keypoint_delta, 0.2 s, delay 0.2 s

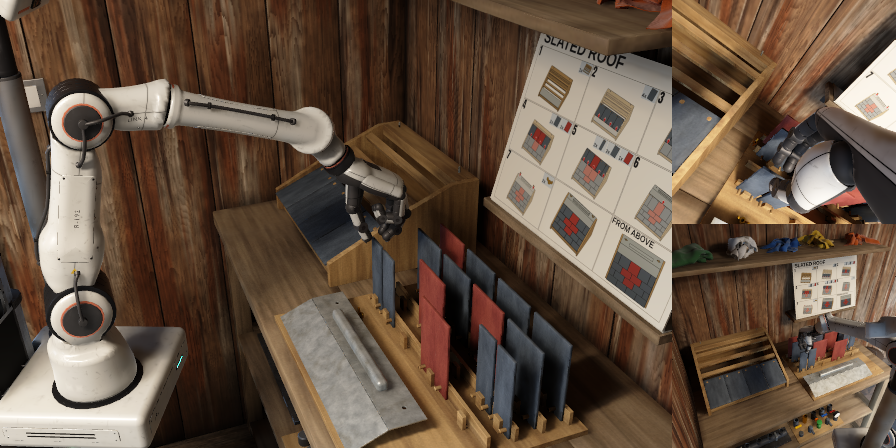R 54 726 1358, 0 100 1, 95 -1 32, 19, tips 21 46 176, 34 87 178, 9 87 177, -14 57 94, -30 55 84. Base. Camera 928, -2 46 89, 100 4 0

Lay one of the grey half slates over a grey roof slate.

R501530498504500502496500499t500500500m500501500r500500500l500500500 B500500500
